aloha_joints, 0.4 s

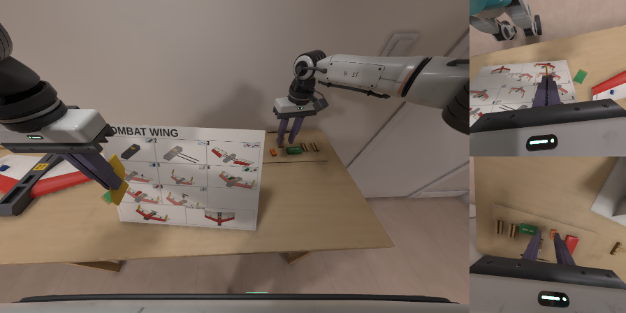R joints 99 25 -109 64 -76 81 27, 587 -191 98, -1 0 -100, -17 99 0, 34. L joints 118 67 -97 129 -70 98 63, 330 265 213, 0 0 -100, -1 100 0, 3. Torso joints 388. Base. Head 0 49. Camera 151 0 505, 66 0 -75, 0 -100 0
[2.057, 1.171, -1.695, 2.244, -1.219, 1.704, 1.091, 0.02, 1.730, 0.428, -1.899, 1.113, -1.319, 1.408, 0.468, 0.26, 0.388, 0.000, 0.000, 0.000, 0.001, 0.850]

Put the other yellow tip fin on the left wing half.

[2.055, 1.166, -1.696, 2.240, -1.221, 1.703, 1.091, 0.00, 1.730, 0.433, -1.900, 1.117, -1.321, 1.405, 0.467, 0.26, 0.389, 0.004, 0.001, 0.009, -0.001, 0.848]
